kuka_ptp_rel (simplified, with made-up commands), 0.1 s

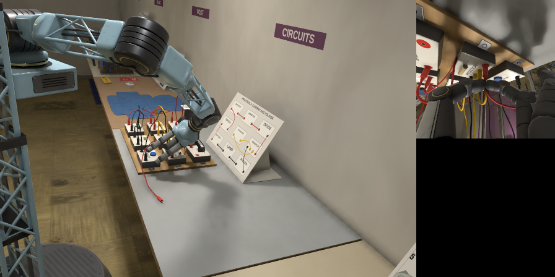R joints 84 84 54 102 137 -55 -15, 509 -252 85, -3 63 -77, -100 -4 1, 0, tips 0 -13 158, 30 111 167, 0 9 161, -30 110 169. Torso joints 707. Base. Camera -431 -1201 712, 72 58 -39, 65 -75 8

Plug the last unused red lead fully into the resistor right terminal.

PTP_REL {A1 -0.15, A2 0.36, A3 -0.19, A4 -0.35, A5 -0.15, A6 0.06, A7 -0.13}
SET_index({index_x 0.0, index_y -2.4, index_z 1.7})
